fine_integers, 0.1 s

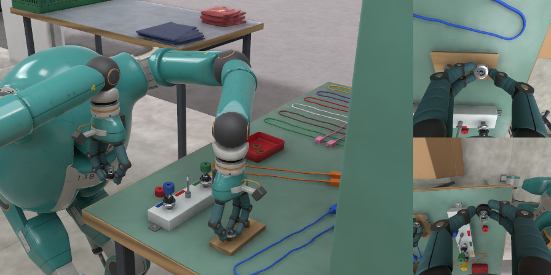R 351 -126 124, 0 0 -100, -100 -2 -1, 21, tips 0 -19 145, 12 18 146, -12 20 147. L 601 -20 38, 0 0 -100, 1 -100 0, 21, tips 0 20 145, 12 -19 146, -12 -18 146. Base. Camera 1192 -771 704, -60 68 -42, 75 66 0
35051,-12571,12447,-22404,21929,-8,2061,0,-1879,14493,1152,1804,14552,-1152,1979,14658,60103,-2040,3768,31387,206,73,2122,0,1964,14505,1151,-1927,14619,-1152,-1811,14647,0,0,0

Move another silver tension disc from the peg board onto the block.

35047,-12574,12451,-22404,21929,-8,584,0,-1171,14289,1152,1196,14445,-1151,1469,14549,60095,-2036,3927,31389,209,66,651,0,1268,14286,1152,-1375,14426,-1152,-1208,14470,-20,8,-1
